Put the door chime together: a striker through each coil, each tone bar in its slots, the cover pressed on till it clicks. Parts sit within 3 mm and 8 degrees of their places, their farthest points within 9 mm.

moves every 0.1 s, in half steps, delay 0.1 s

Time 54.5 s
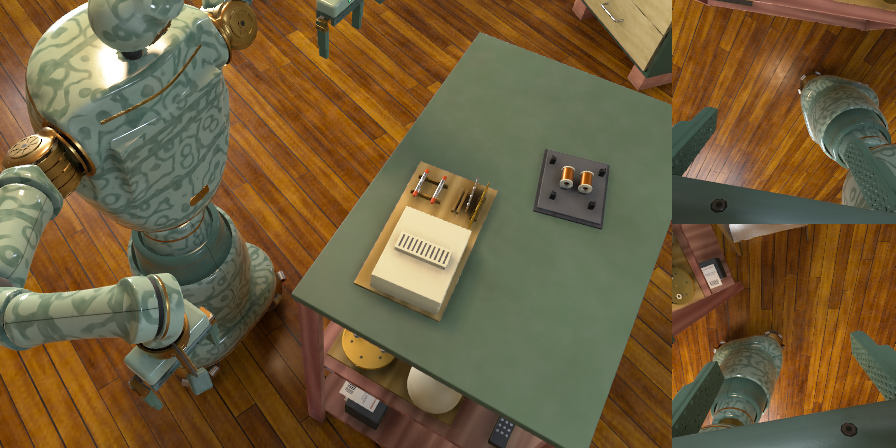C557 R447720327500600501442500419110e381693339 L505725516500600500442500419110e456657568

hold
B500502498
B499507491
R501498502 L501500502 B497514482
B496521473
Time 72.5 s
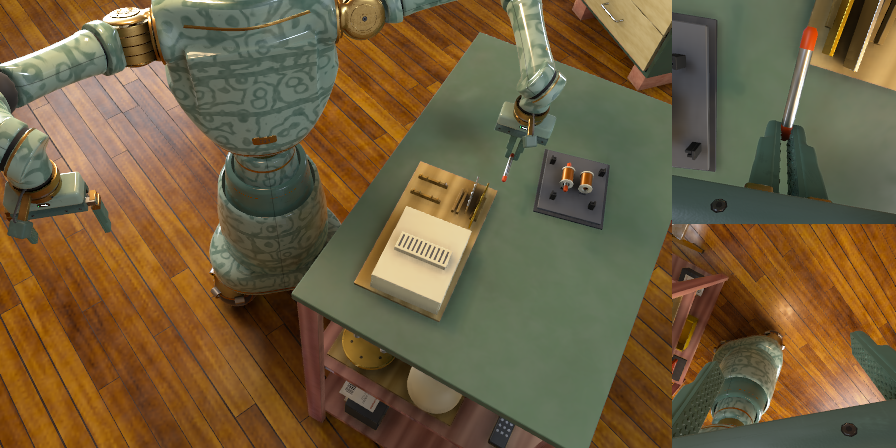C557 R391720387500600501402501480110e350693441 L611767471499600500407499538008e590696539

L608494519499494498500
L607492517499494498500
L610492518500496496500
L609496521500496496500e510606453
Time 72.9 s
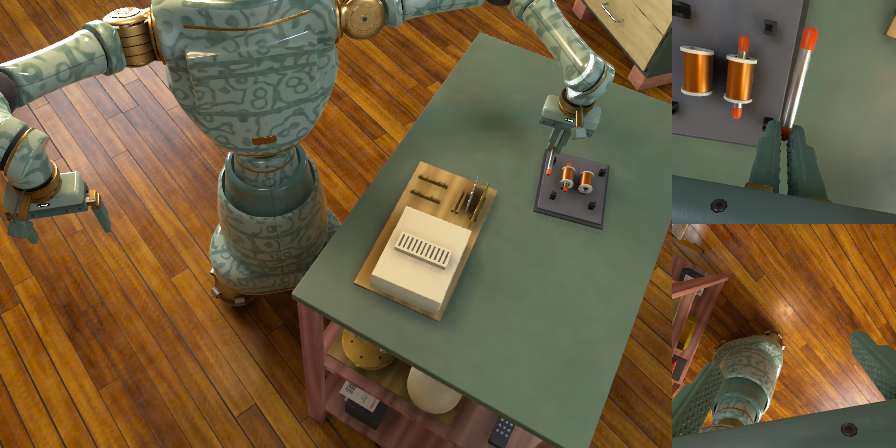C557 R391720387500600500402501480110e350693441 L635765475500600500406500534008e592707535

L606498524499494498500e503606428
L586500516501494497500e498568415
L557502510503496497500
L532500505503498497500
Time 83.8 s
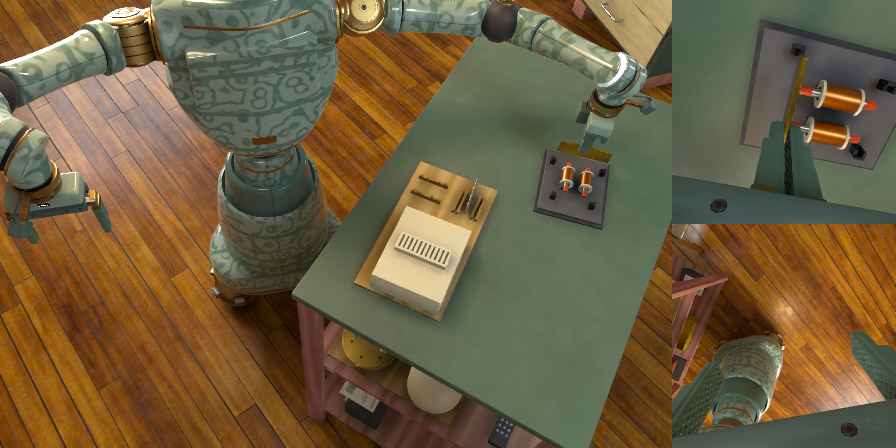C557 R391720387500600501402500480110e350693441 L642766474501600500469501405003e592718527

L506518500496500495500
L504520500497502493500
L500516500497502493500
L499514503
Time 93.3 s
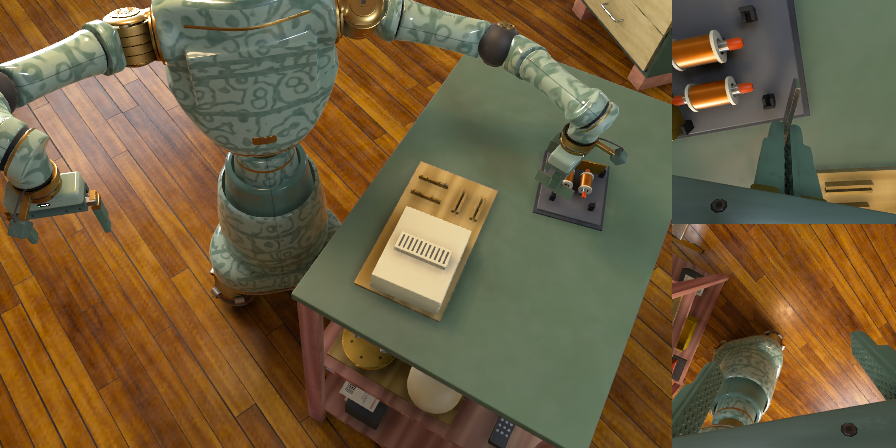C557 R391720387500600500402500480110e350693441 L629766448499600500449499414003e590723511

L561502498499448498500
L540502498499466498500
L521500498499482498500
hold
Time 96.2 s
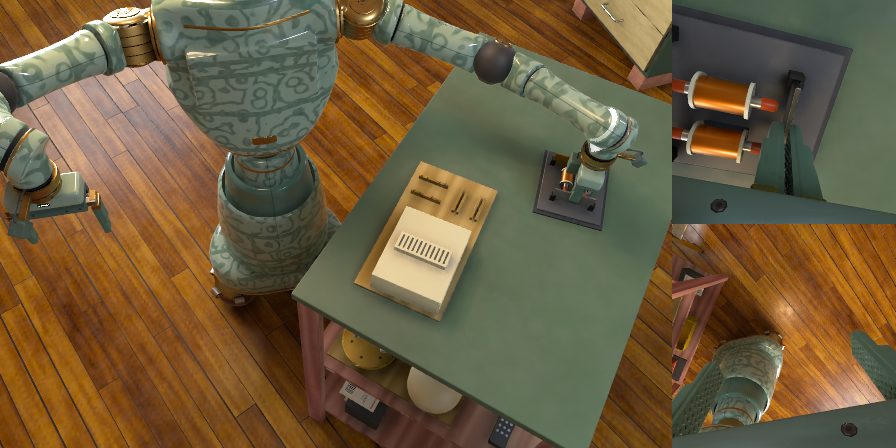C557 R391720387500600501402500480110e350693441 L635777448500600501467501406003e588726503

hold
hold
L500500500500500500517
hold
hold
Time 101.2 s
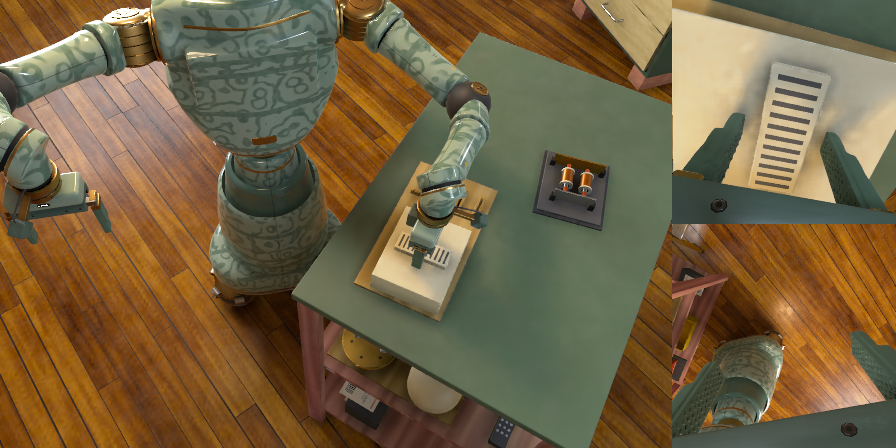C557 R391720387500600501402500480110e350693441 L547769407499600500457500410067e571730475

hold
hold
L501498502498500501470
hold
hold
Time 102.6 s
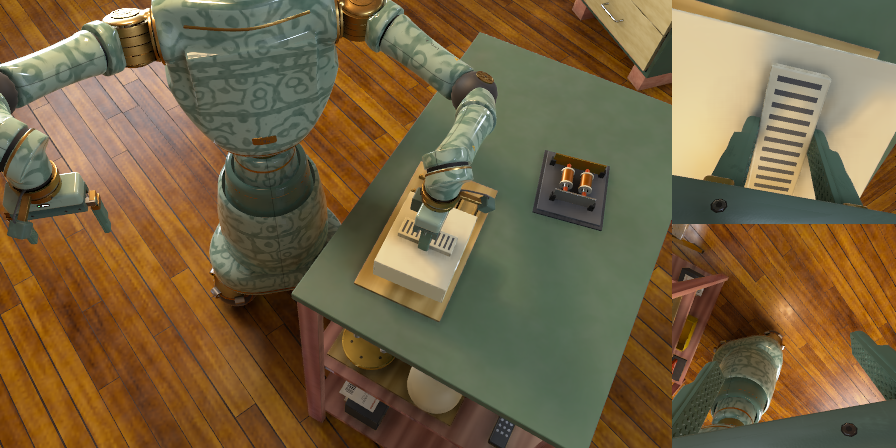C557 R391720387500600501402500480110e350693441 L550755409499600500457499410042e575720476

L573492545500496500500
L584500551
L587502553500496500500
L588502552
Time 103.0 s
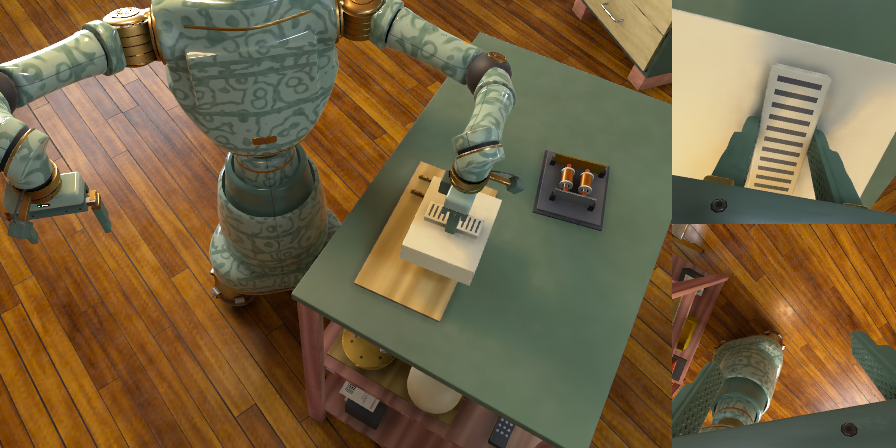C557 R391720387500600501402500480110e350693441 L566754418499600499459499409042e583719489

L588502552502496499500e525504555
L587502553e521506554
L586502551499496498500
L588500550499496498500
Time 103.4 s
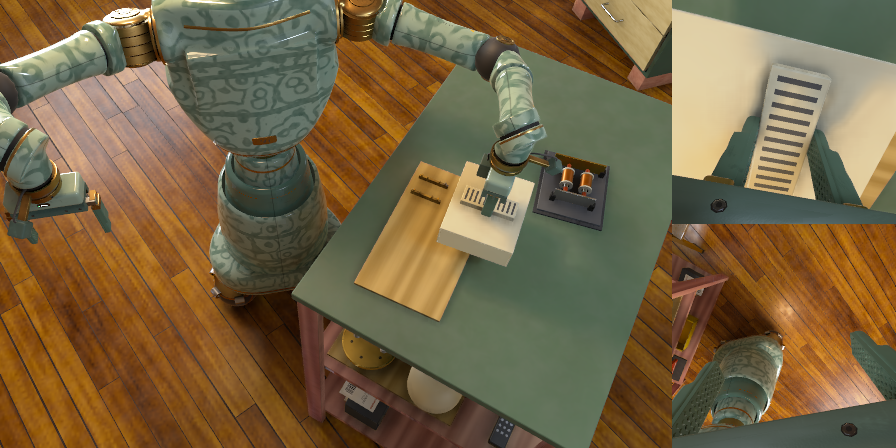C557 R391720387500600501402500480110e350693441 L588754431499600500462499408042e588719501

L588500552
L588500552500496500500
L588500552
L588500552499496498500
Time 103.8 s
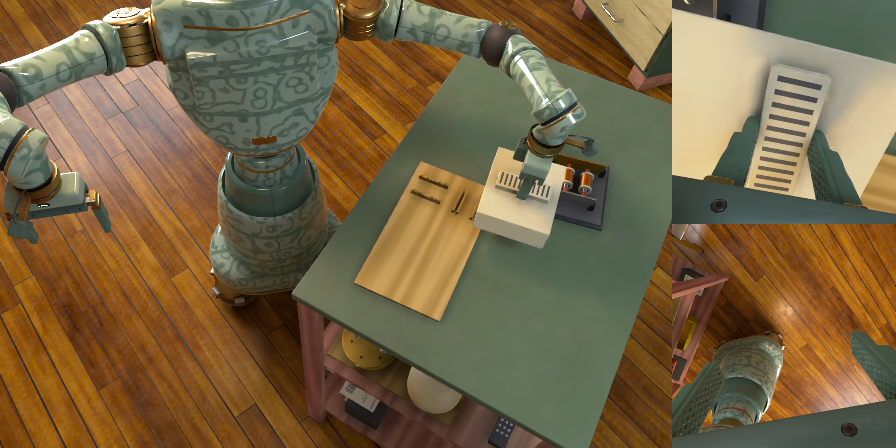C557 R391720387500600501402500480110e350693441 L605755440498600500464499407042e591718511

L588500552
L586502551499496498500
L586502551
L583500548501496497500
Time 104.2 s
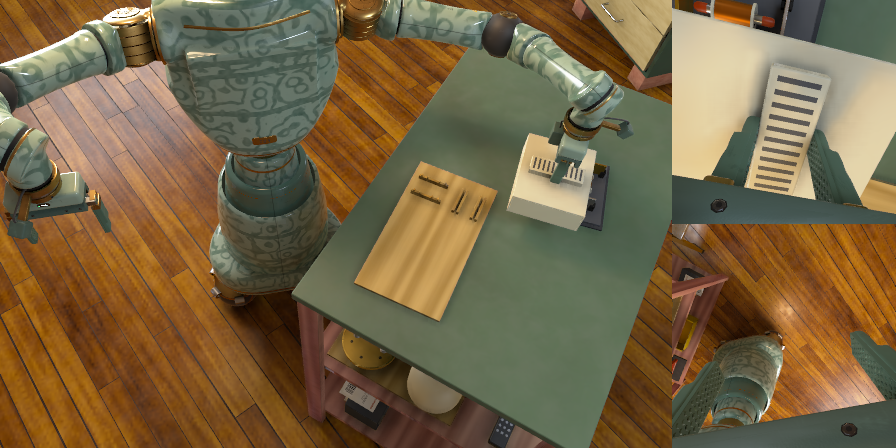C557 R391720387500600501402500480110e350693441 L624756451499600499466499406042e592717515

L574500542501496497500
L555500532
L536500521
L516498509
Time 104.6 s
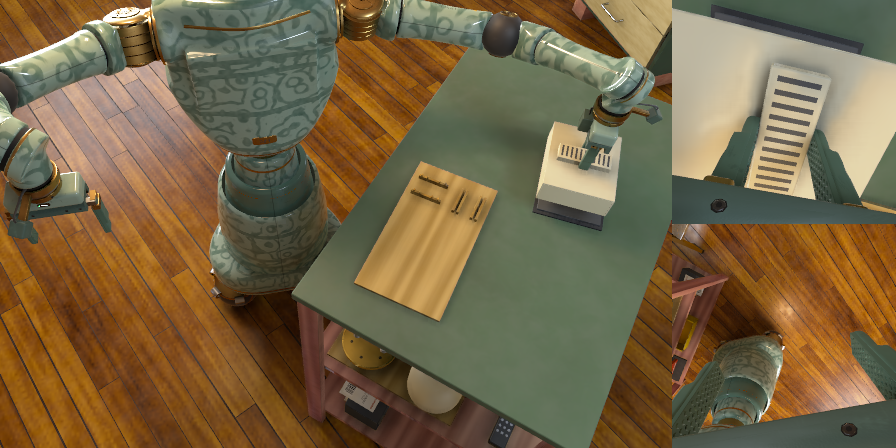C557 R391720387500600501402500480110e350693441 L639756460499600500468500405042e591717513

L505498502500498500500
L500498500
hold
hold
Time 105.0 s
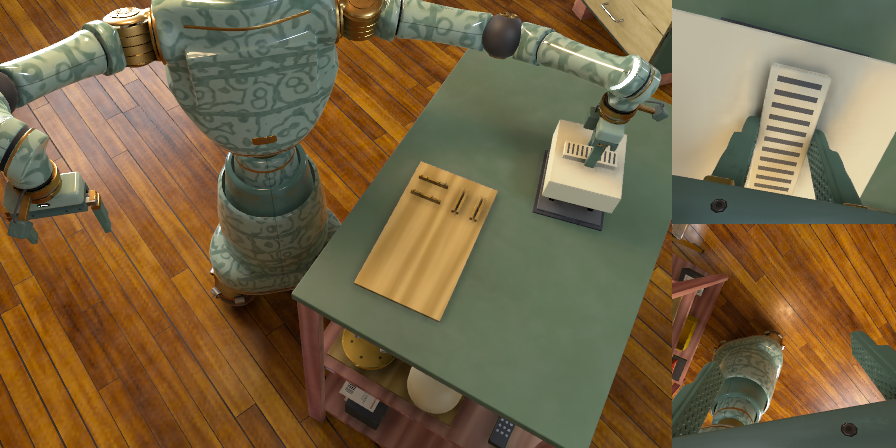C557 R391720387500600501402500480110e350693441 L640756460499600500468500405042e591716512

hold
L499510498
L501524497501502502500
L502534495503502503500
L502538493503500503500
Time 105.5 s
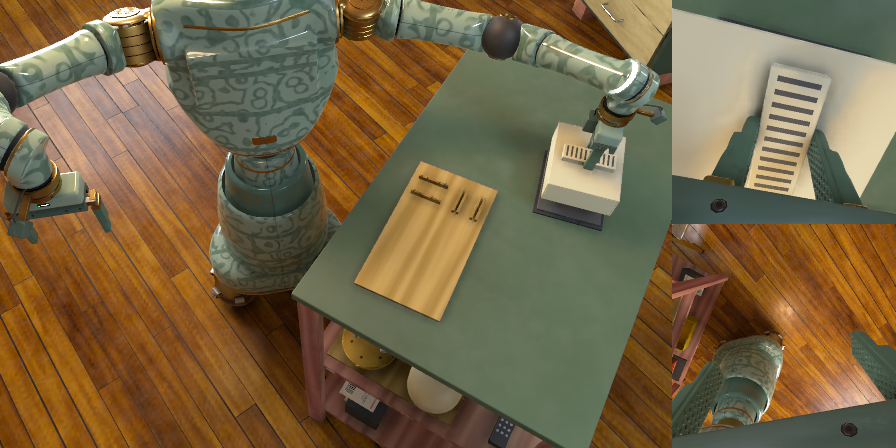C557 R391720387500600501402500480110e350693441 L640760460498600501468500405042e591718510

L502532495503500501500
L501522497503500501500
L500514500
L500512500
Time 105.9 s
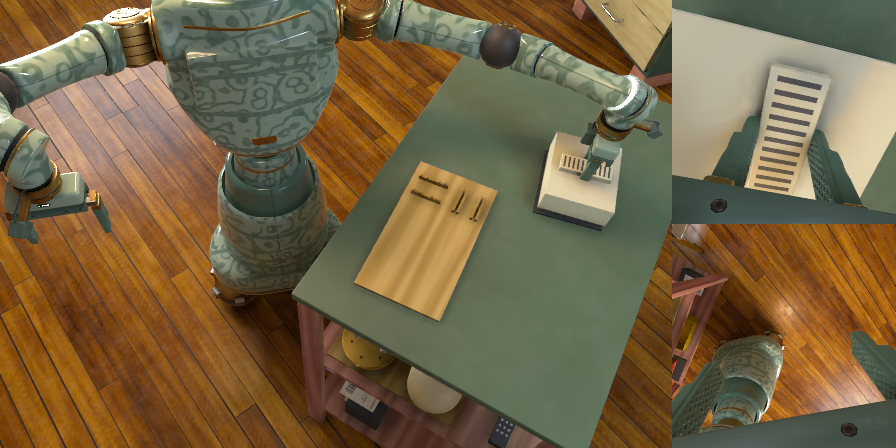C557 R391720387500600501402500480110e350693441 L641767459496600503468502405042e590720507

L499506503
L498502505
L497500508
L497500508
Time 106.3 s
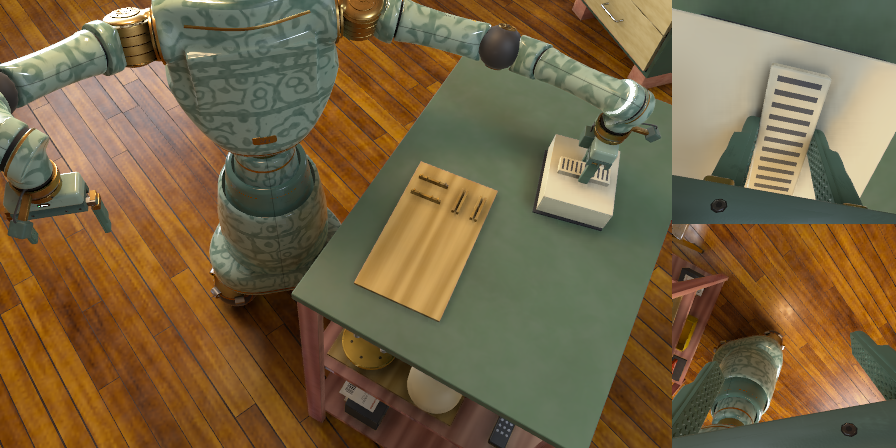C557 R391720387500600501402500480110e350693441 L640768459497600503468502405042e590720509

L496500506497500499500
L496502506495500498500
L497504503494500496500
L497504503495500498500
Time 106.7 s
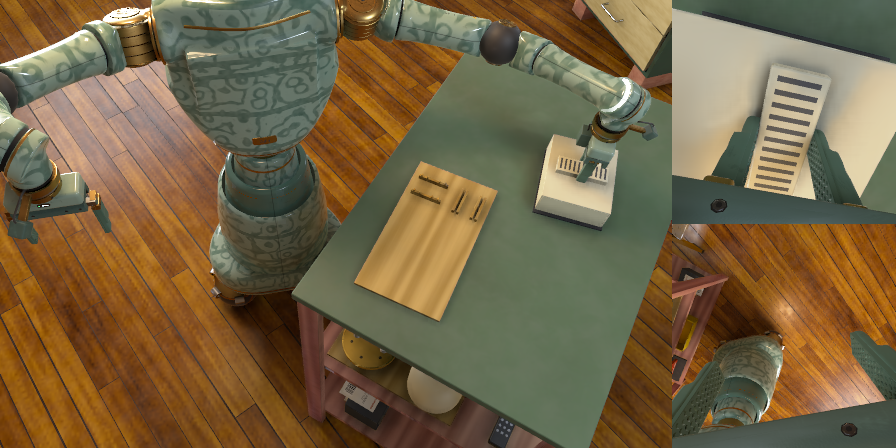C557 R391720387500600501402500480110e350693441 L640769460498600500468500405042e591721514

L498502501
L500500500
L501502497
L501504497
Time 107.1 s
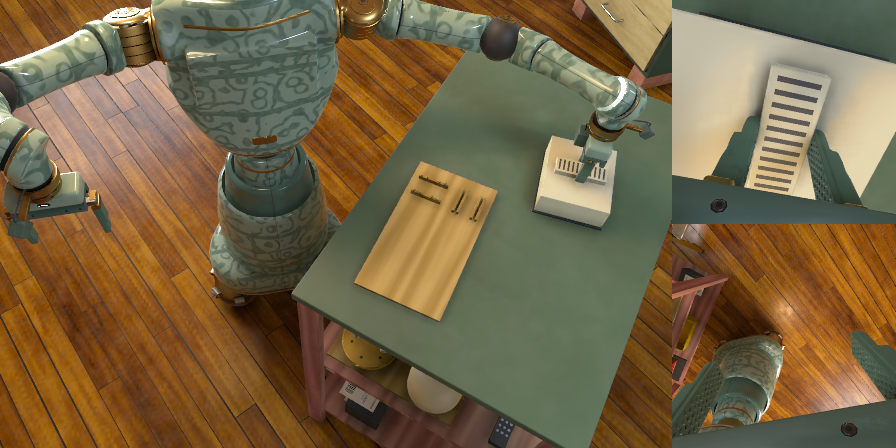C557 R391720387500600501402500480110e350693441 L640770460499600499468499405042e591721514

hold
hold
hold
hold
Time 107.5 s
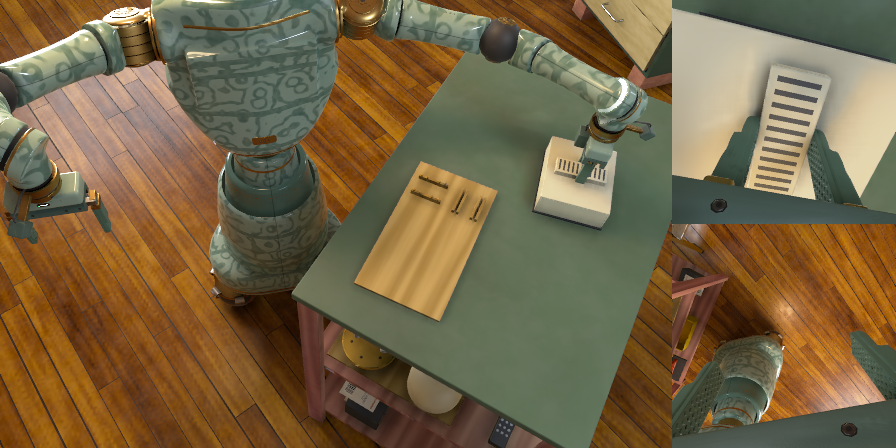C557 R391720387500600501402500480110e350693441 L640770460499600500468499405042e591721514

hold
hold
L500508500
L500514500
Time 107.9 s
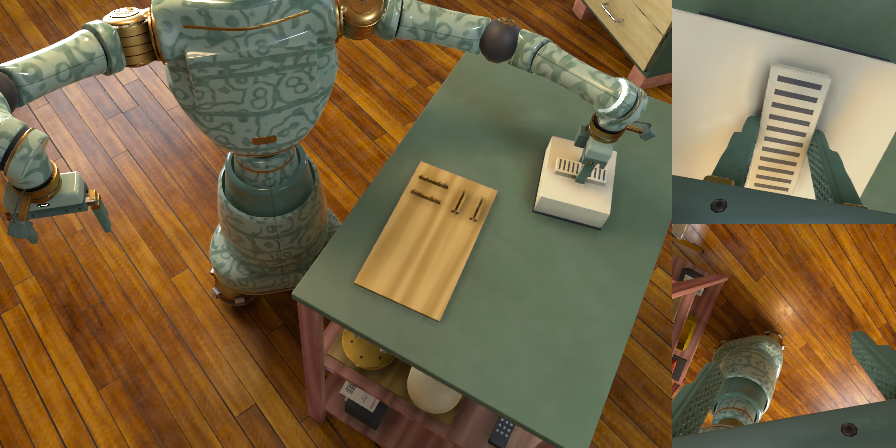C557 R391720387500600501402500480110e350693441 L640770460499600500468499405042e591721514

L502518499
L501524497
L501528497
L501530497
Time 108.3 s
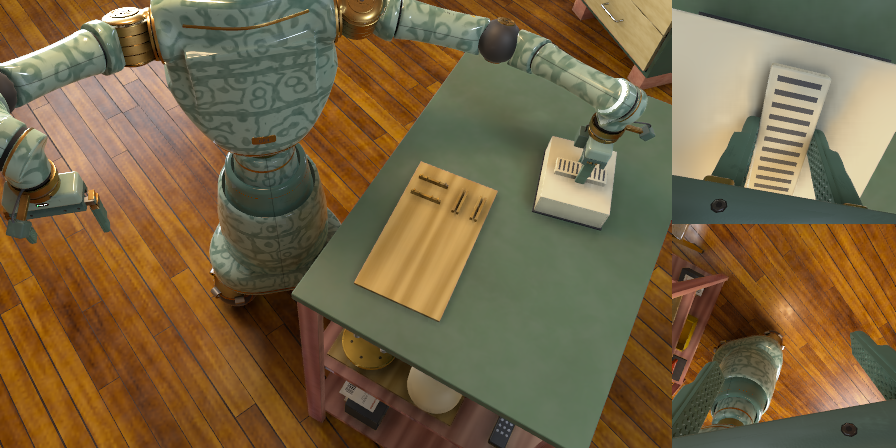C557 R390720387501600500402501480110e350693441 L640770460499600500468499405042e591721513

hold
hold
L502520499
L500512500
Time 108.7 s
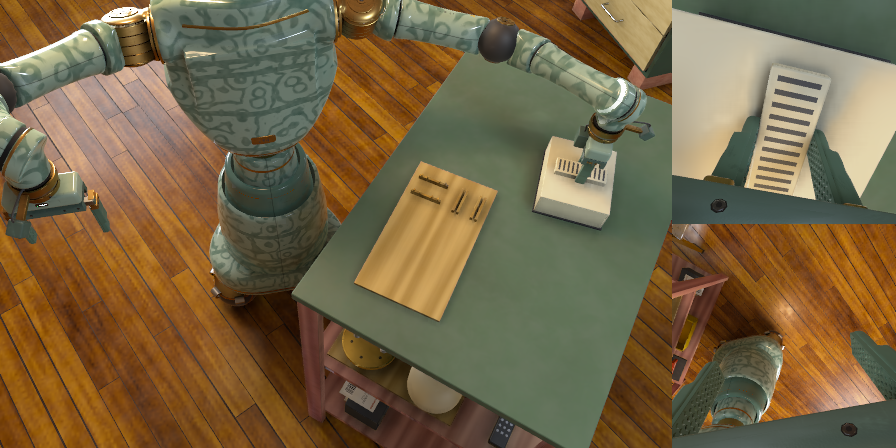C557 R390720387501600501402501480110e350693441 L640770460499600500468499405042e591721513

L500504500
L500498500
L500496500
L500494500
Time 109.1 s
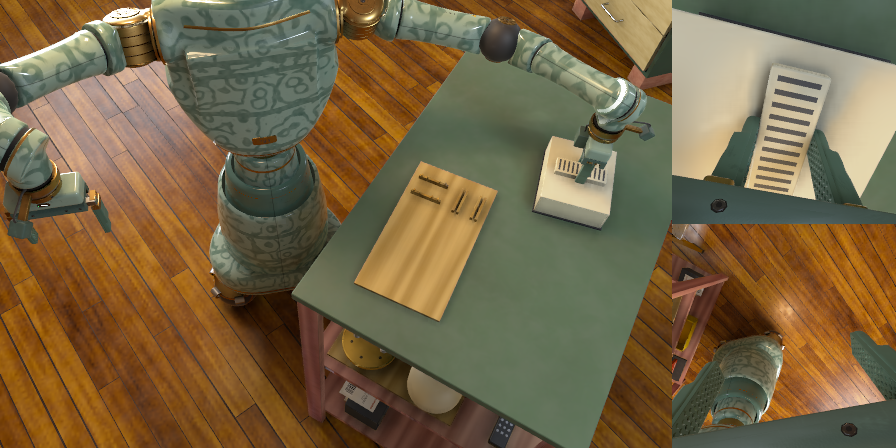C557 R391720387500600501402500480110e350693441 L640770460499600500468499405042e591721514

hold
hold
hold
L500492500
L500490500
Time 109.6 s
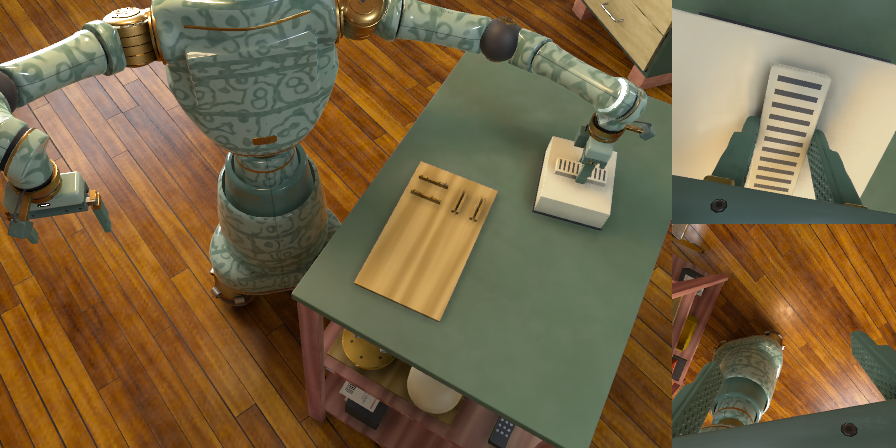C557 R391720387500600501402500480110e350693441 L640770460499600499468499405042e591721514

L498490501
L499490503
L499492503
hold
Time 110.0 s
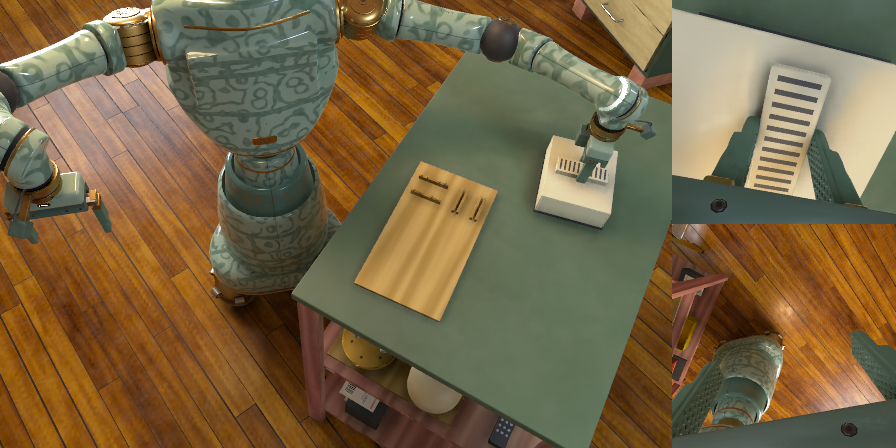C557 R391720387500600501402500480110e350693441 L640769460499600499468499405042e591721514

hold
L498500501
L498504501
L498504501
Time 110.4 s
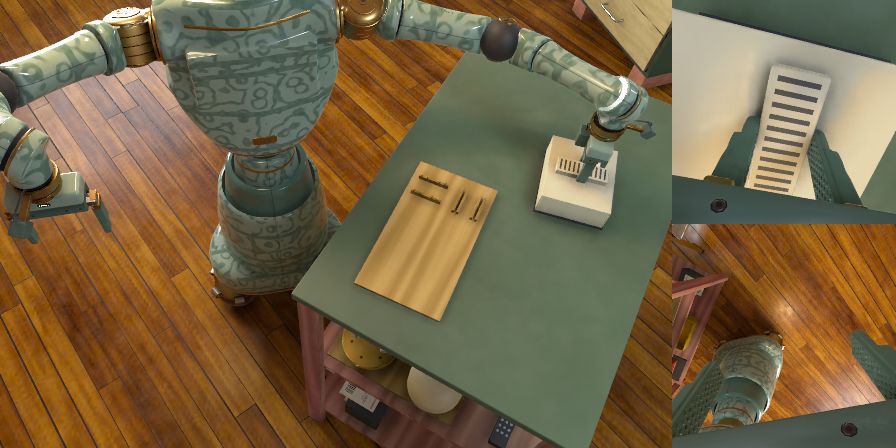C557 R391720387500600501402500480110e350693441 L640770460499600499468498405042e591721514

L499502503
hold
L501500502
L500500500
hold
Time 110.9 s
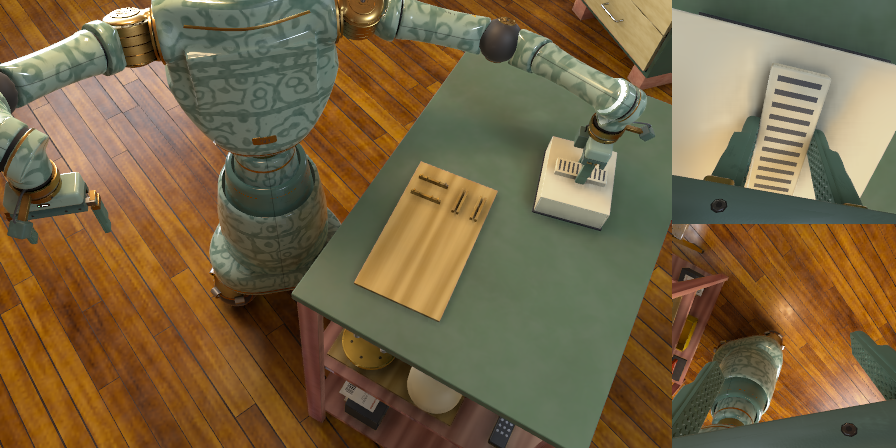C557 R391720387500600501402500480110e350693441 L640770460499600500467499405042e591721514

hold
L501500502498500501521
hold
hold
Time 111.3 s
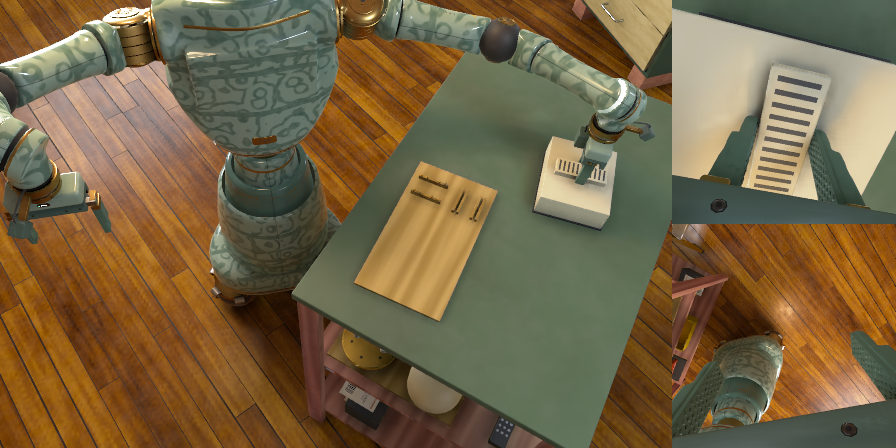C557 R391720387500600501402500480110e350693441 L640770460499600499467499405063e591721514

hold
L500492500
L498478501
L498456501
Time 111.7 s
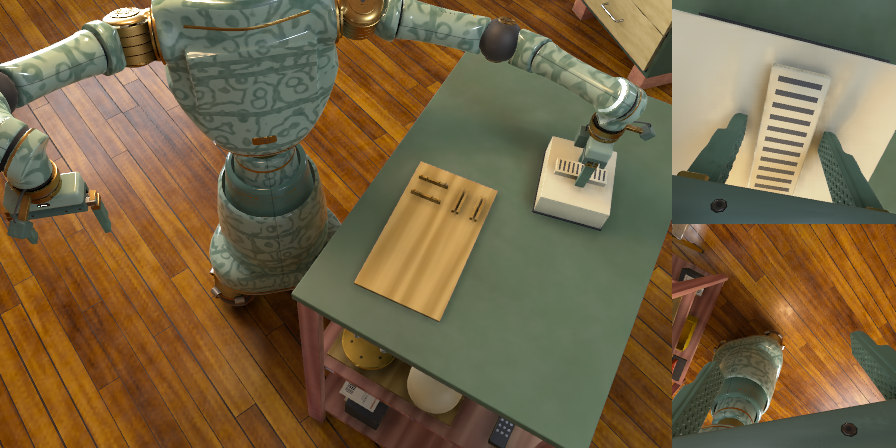C557 R391720387500600501402500480110e350693441 L640768460499600499467499405063e591720514

L499434503
L499424503
L499426503
L500438500
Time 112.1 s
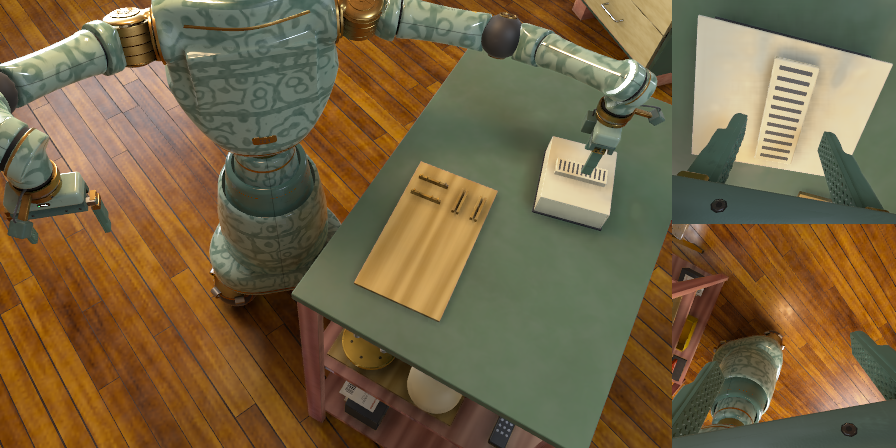C557 R391720387500600501402500480110e350693441 L640755460499600499468498405063e591716512

L500456500
L500476500
hold
L499498503
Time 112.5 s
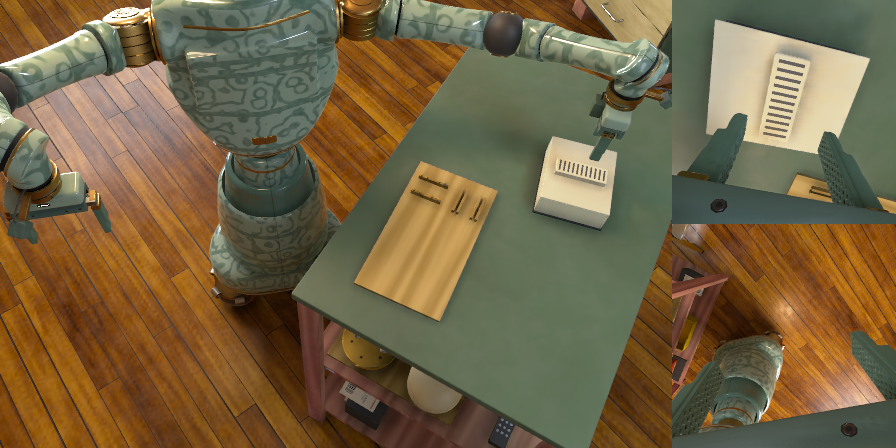C557 R391720387500600501402500480110e350693441 L640747460499600499467499405063e591713510

hold
hold
hold
hold
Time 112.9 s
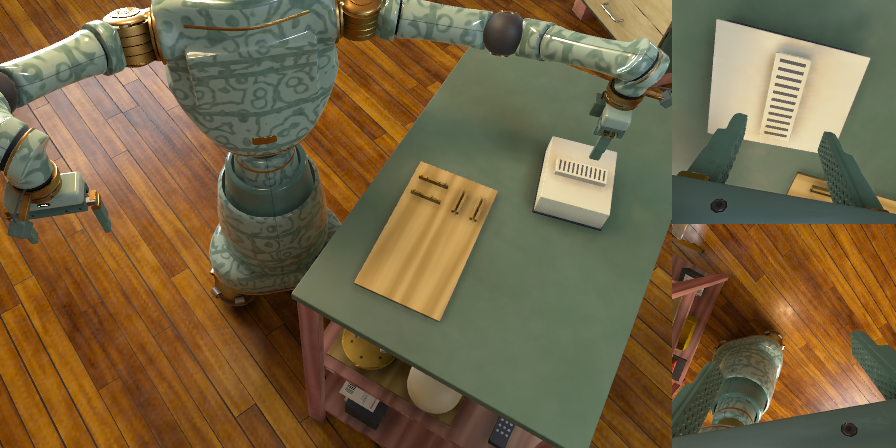C557 R391720387500600501402500480110e350693441 L640747460499600499467499405063e591713510

hold
hold
hold
hold
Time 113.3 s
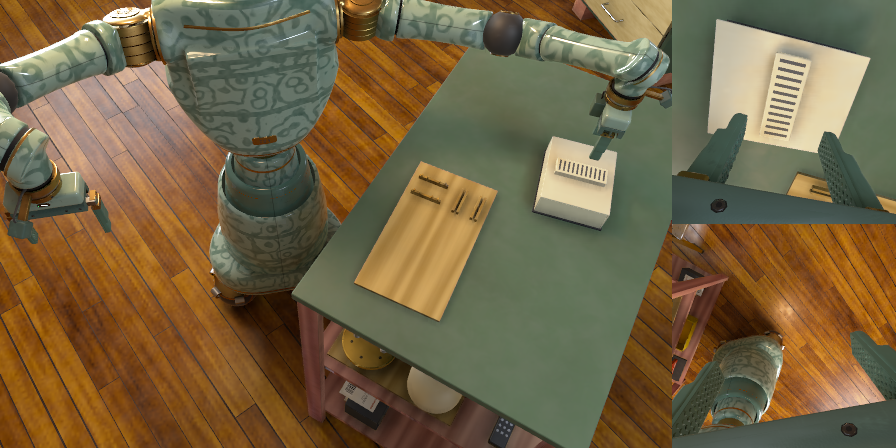C557 R391720387500600501402500480110e350693441 L640747460499600499467499405063e591713510

hold
hold
hold
hold
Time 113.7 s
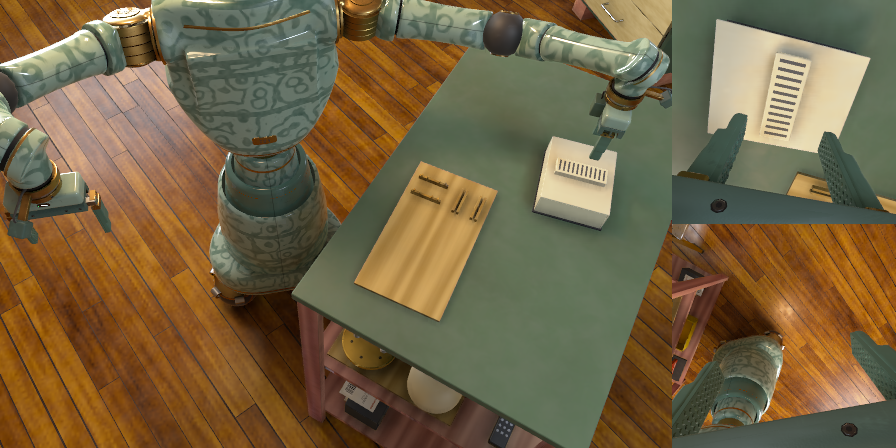C557 R391720387500600501402500480110e350693441 L640747460499600499467499405063e591713510

done
